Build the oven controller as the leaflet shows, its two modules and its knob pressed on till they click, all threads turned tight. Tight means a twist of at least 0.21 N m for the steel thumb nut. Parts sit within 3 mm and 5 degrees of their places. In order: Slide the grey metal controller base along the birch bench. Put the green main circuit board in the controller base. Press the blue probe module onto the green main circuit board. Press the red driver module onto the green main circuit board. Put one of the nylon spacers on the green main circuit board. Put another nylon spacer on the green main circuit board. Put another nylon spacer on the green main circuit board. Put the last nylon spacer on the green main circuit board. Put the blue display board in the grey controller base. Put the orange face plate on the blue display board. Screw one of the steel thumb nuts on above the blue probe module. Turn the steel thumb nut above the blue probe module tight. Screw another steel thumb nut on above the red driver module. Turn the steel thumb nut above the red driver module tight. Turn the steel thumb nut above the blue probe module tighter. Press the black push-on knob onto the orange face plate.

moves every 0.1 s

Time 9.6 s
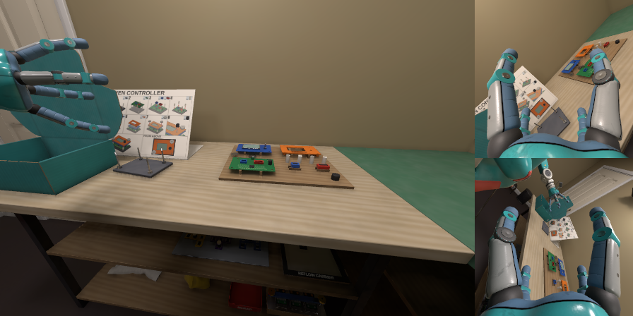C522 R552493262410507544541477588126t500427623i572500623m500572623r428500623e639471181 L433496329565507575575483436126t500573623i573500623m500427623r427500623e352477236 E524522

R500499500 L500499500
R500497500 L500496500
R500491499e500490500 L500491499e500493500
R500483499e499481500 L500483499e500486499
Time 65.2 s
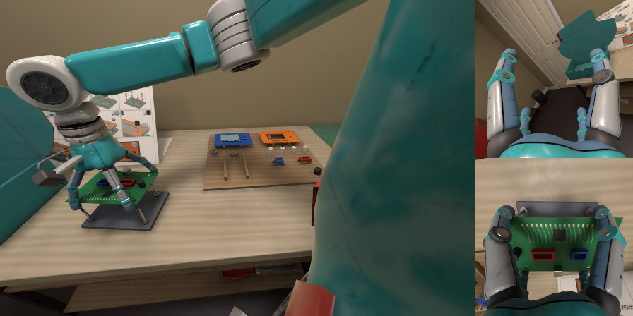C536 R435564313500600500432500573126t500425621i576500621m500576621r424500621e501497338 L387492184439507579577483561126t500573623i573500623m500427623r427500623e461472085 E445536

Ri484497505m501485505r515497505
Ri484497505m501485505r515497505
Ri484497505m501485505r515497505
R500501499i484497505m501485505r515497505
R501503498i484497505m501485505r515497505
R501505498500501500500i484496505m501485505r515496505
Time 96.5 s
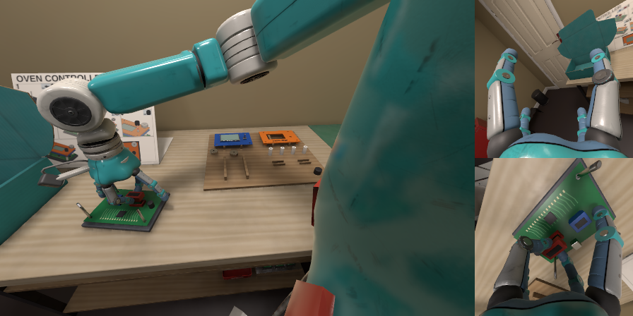C536 R440572313501600501507499600013t500488621i575500622m500514622r425500622e505502338 L387492184439507579577483561126t500573623i573500623m500427623r427500623e461472085 E445536

hold
hold
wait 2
R500501499500500501500
R499503498501501502500
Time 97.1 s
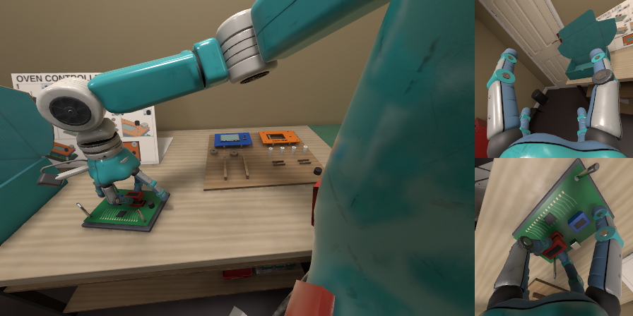C536 R439572313500600501507499600013t500488621i575500622m500514622r425500622e505502338 L387492184439507579577483561126t500573623i573500623m500427623r427500623e461472085 E445536

R500503498
hold
R500499500
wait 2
R500500500
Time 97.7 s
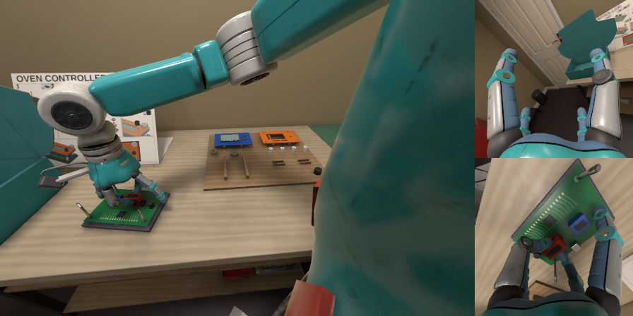C536 R439573313499600502508498600013t500488621i575500622m500514622r425500622e505502337 L387492184439507579577483561126t500573623i573500623m500427623r427500623e461472085 E445536

R500502501
R501503501
R501503500
R501503500
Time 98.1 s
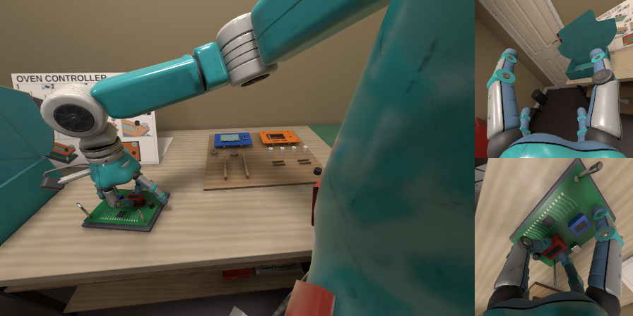C536 R439574313499600502508498600013t500489621i575500622m500514622r425500622e505503337 L387492184439507579577483561126t500573623i573500623m500427623r427500623e461472085 E445536

R501504500
hold
Rt500530475m500458456
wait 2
R501505500
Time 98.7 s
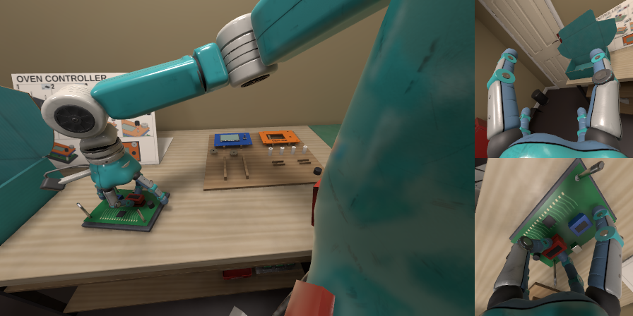C536 R439574313499600502508498600013t500489621i575500622m500514622r425500622e505503337 L387492184439507579577483561126t500573623i573500623m500427623r427500623e461472085 E445536

R501506500e499500499
R501508500
R501509500
hold
